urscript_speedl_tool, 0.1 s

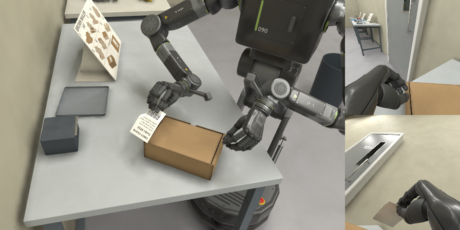R -26 582 705, -55 38 -74, -24 -93 -29, 0, tips 15 40 124, 21 50 126, 5 52 124, -12 46 121, -28 49 110. L 201 622 611, -67 74 -2, 7 9 99, 3, tips 15 -38 125, 21 -56 125, 3 -55 125, -12 -54 122, -27 -59 109. Base. Camera 1551, 3 65 76, 100 -4 0

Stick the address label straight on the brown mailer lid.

speedl(in_tool([0.173, -0.062, -0.076, -0.06, 0.35, -0.15]), a=5) # right
rq_move(255) # right
set_thumb([0.000, 0.000, 0.000]) # right
set_index([0.000, 0.000, 0.000]) # right
set_middle([0.000, 0.000, 0.000]) # right
set_ring([0.000, 0.000, 0.000]) # right
set_little([0.000, 0.000, 0.000]) # right
speedl(in_tool([0.072, -0.011, 0.043, -0.17, -0.35, 0.54]), a=5) # left
rq_move(255) # left
set_thumb([0.000, -0.015, 0.001]) # left
set_index([0.000, 0.019, 0.001]) # left
set_middle([0.005, 0.011, 0.001]) # left
set_ring([0.000, 0.000, 0.000]) # left
set_little([-0.001, 0.013, 0.000]) # left
set_base([0.000, 0.000, 0.00])
